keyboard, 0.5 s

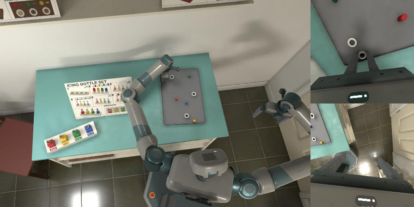R 672 1340 438, 0 100 0, 96 0 -27, 128. L 102 1640 834, 0 100 -1, -11 -1 -99, 31. Base. Camera 1659, 2 93 36, 100 -2 0

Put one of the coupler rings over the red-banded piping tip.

L> a9 r34 s21 q1 x6
